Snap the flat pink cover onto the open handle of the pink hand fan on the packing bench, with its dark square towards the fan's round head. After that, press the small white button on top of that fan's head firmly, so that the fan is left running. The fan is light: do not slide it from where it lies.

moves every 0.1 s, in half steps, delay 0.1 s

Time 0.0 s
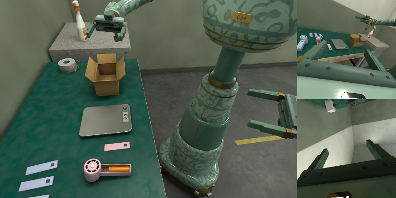C542 R465558400496511401600505497110e522524492 L575575330408508538537491593110e674531344

hold
R500500498
R498504489499502496500
R496508477496508489500e496510487
R493514460495512483500e496514479
R492522444493516474500e492520468
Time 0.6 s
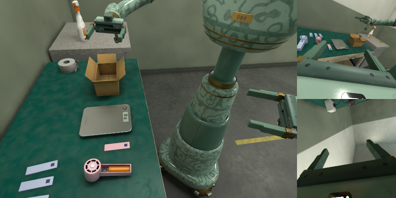C542 R464559397493509401600500493110e521525489 L575575330408508538537491593110e674531344

R493530429492520468500e489524459
R495538416493522460500e489526451
R500546400497522453500e485528440
R510556390500524447500e482526432
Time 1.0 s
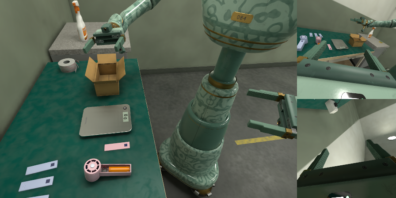C542 R463566381482507402595474481110e519531478 L575575330408508538537491593110e674531344

R523566380505524442500e480524425
R536572374512522437500e475520416
R550576375518520438500e472514411
R565580382526518440500
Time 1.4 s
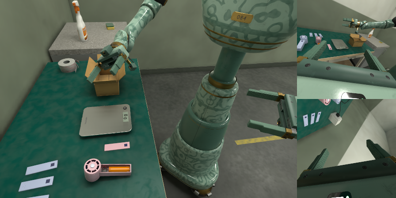C542 R469580355473521406571439465110e514536461 L575575330408508538537491593110e674531344

R579584395535516444500
R583580414542514451500
R581574436549512458500
R573566461553512469500e465474406
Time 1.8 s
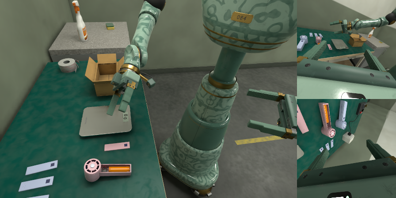C542 R486597333477553419540429442110e509535440 L575575330408508538537491593110e674531344

R554554484554512482500e466466410
R530542504556514492500e468460413
R507528520555514502500e472458420
R486512530551514512500e477458428
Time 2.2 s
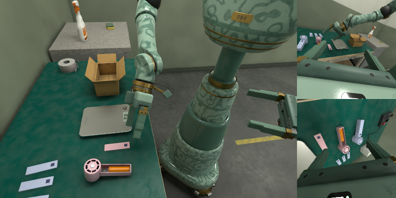C542 R495608331477582447526453416110e503527422 L575575330408508538537491593110e674531344

R469498533546514517500e480456435
R459486533541514520500e484458442
R453478532535514521500e488462453
R456474526527512519500e491468464
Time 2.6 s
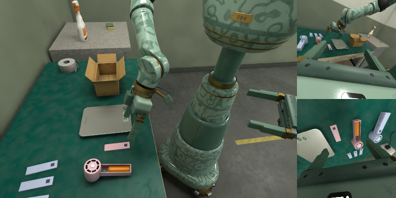C542 R489607337462590478520484403110e499519411 L575575330408508538537491593110e674531344

R461474521519510516500e493474472
R471480515514506513500e497482481
R482488509509504508500e500490488
hold
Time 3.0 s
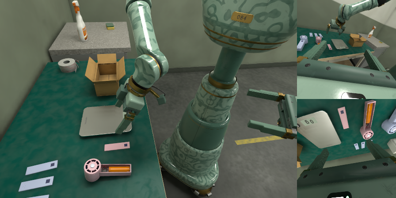C542 R481603341451587492515499401110e498515406 L575575330408508538537491593110e674531344

R500498500
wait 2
R500498500
L500502500
Re494504501 L500506500e500508500
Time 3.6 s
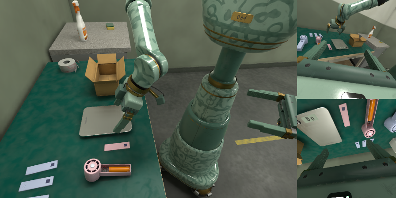C542 R481602341451587493515500401110e498515406 L575575330408508538537491593110e674531344

L500510502e502512500
Re489510504 L500512502e502514500
Re489510506 L502516500e502516500
Re489514506 L502520500e500520500
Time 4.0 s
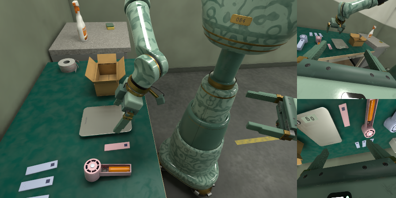C542 R481602341451587492515500401110e496517407 L575577330408508538537491592110e674534344

R500498500e487516506 L500522500e500524500
Re485516505 L500524500e500526500
Re482518507 L500528500e500530500
Re482522507 L500532500e500532500
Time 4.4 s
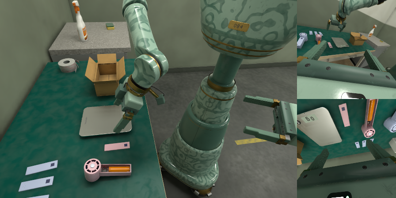C542 R481602341451587492515500401110e493520408 L575583330408508538537491592110e674539344

Re482524507 L500534502e500536498
R500498500e482524507 L500536502e502536498
R502498500e482526507 L500538500e502540500
Re483526505 L500540500e500542500
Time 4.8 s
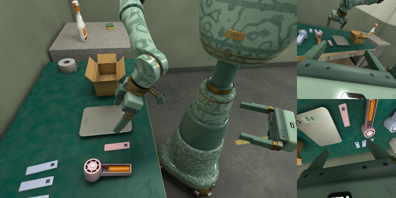C542 R481602341451587492515500401110e489525410 L575590330408508538537491593110e674547344

Re483526505 L500542500e500542500
Re483526503 L500542500e500542500
Re485528503 L500544500e500542500
Re485528503 L500546502e498542500
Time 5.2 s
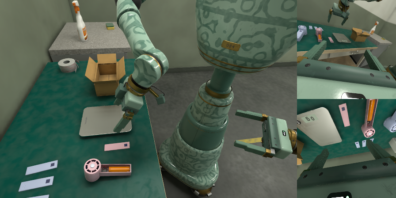C542 R481602342451587492515500401110e485531411 L575599330408508538537491592110e674556344

Re486526501 L500546500e498542500
Re486526499 L502548500e498544500
Re486528499 L502546500e500544500
Re486528499 L500542500e500542498
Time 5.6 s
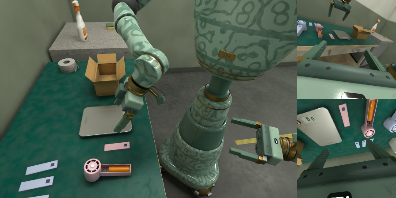C542 R481602342451587492515500401110e482537412 L575610330408508538537491592110e674566344

Re486528499 L500544500e500542498
Re486528497 L500544500e500544498
R500500500e486528497 L500544502e500544500
Re487526495 L500540500e502542498
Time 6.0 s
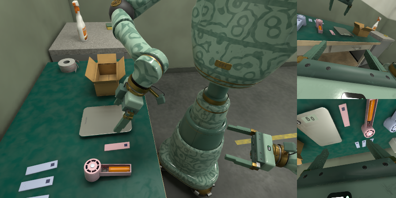C542 R480602342451587492515500401110e479542412 L575619330408508538537491592110e674575344

Re487526495 L500540500e502542498
Re487524495 L502540500e502542498
Re487524493 L502540502e502542498
R500500500e487522493 L500536500e505540497
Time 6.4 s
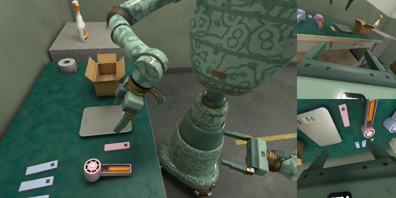C542 R480602342451587492515500401110e476548411 L575628330408508538537491592110e674584343

Re487524493 L500536500e505540497
Re487520493 L500532500e505536497
Re489516494 L500530500e502532498
R500500500e491512494 L500526500e500526500
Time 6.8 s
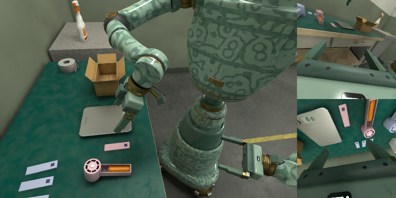C542 R481602342451587492515500401110e473552410 L575635330408508538537491593110e675591343

Re493510495 L500524502e500524500
Re493510495 L502522502e500520500
Re495508495 L502518500e500518500
L500514500e500514500
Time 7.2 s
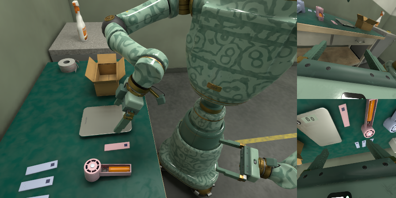C542 R480602342451587493515500401110e472554409 L575640330408508538537491592110e675596343

R502502500 L500510502e500512500
L500506500e500508498
hold
L500502500
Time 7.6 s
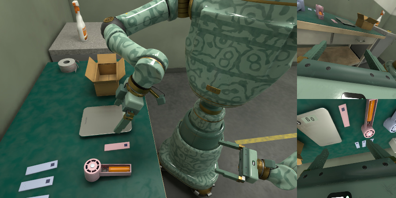C542 R481602341451587493515500401110e471555409 L575642330408508538537491592110e675598342

hold
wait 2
R500502500
R500510500e496500497 L502510500e500510500
R500526500e491506494 L502526502e500524500
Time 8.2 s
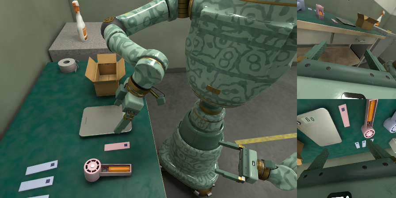C542 R481603341451587493515500401110e471555409 L575643330408508538537491592110e675598342

R500542500e489516492 L500542500e498538498
R500554500e489526492 L500552500e494544497
R500550500e489530492 L500550500e496544499
R500544500e489530492 L500546502e498542498
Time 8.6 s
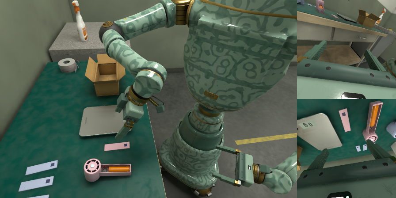C542 R481614341451587493515500401110e469560407 L575653330408508538537491592110e674607342

R500542502e489530492 L500542500e500542498
R500542500e489530492 L500542500e500540498
R500542500e490530490 L500540500e500540498
R500538500e488526490 L500538500e503538496
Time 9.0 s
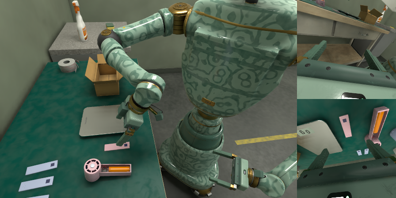C542 R481623341451587493515500401110e467566405 L575662330408508538537491592110e674616342

R500534502e488520490 L502536500e505538497
R502522502e488510490 L500524500e509532498
R502506500e494498491
Re499494496
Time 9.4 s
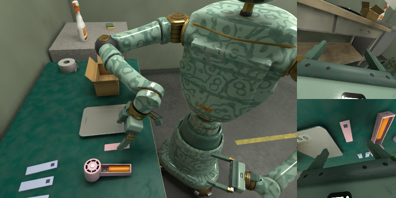C542 R480628342451587493515500401110e464568403 L575668330408508538537491592110e675622341

hold
hold
hold
R500512498500500500460 L500500500
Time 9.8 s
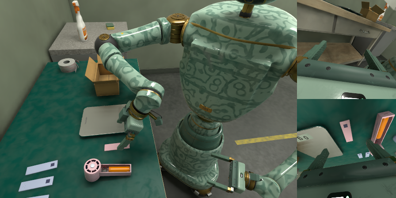C542 R481627341451587493515500401110e464568403 L575667330408508538537491592110e675622341

R501524496500500500460
R501532494500500498460
R500534492500500498474
R501536494
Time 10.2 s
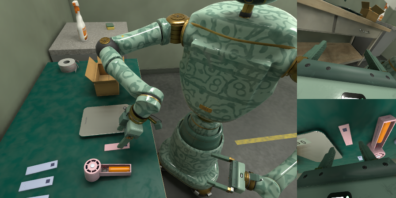C542 R481633340451587493515500401052e465572402 L575667330408508538537491592110e675622341

R501536496500498498500
R500536498
R500530498
R502522500
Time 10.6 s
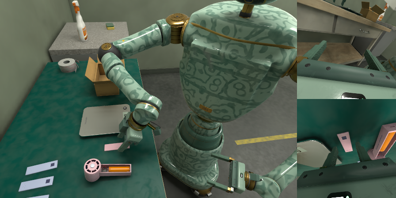C542 R481641339452588493515501401052e467577402 L575667330408508538537491592110e675622341

R502514500
R500506502
hold
hold
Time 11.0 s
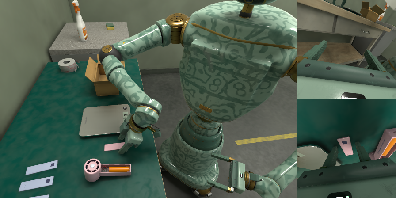C542 R481643339452588493515500401052e467578402 L575667330408508538537491592110e675622341

hold
R500500500500500500460
R500500500500500500460
R502500500500500500460
R502500500500500500490
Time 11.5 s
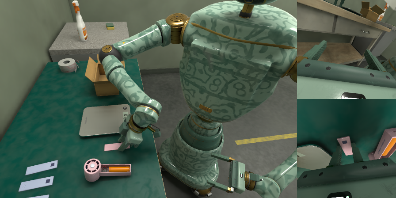C542 R481643339452588493515500401028e467578402 L575667330408508538537491592110e675622341

R500490500500500500490
R500476500500500500490
R500458500493512497500
R502442500482536486500
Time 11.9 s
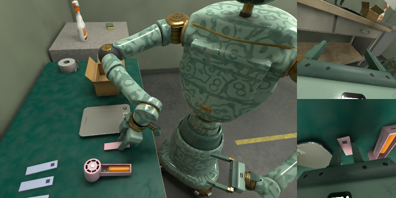C542 R481638339453588493512498401028e466575402 L575667330408508538537491592110e675622341

R502440498475556479500
R502448498472568476500
R503462496472572476500
R503470496474574475500
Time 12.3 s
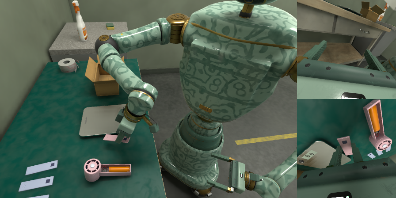C542 R481627339465593494465481408028e464568405 L575667330408508538537491592110e675622341

R503476496479574474500
R503478496480576474500
R501482496484578475500
R501486496488578477500
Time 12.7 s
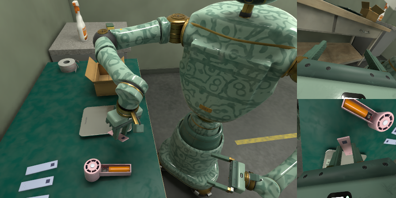C542 R482623338480598496419482445028e463564407 L575667330408508538537491592110e675622341

R501488494490578478500
R501490494492578476500
R501492494494578477500
R501494494498580477500
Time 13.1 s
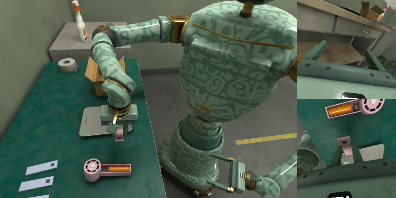C542 R482621337496600498400496500028e462561407 L575667330408508538537491592110e675622341

R501496492502580478500
R500496492506580479500
R500500492508580477500
R498502489510578478500
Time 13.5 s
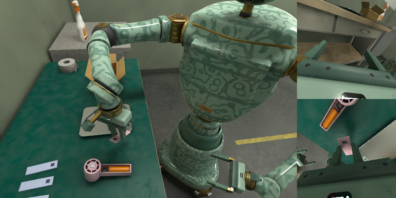C542 R482621335512599500417510556028e463559406 L575667330408508538537491592110e675622341

R496502489514578480500
R496504487518578481500
R495506485520574481500
R493510484519564483500
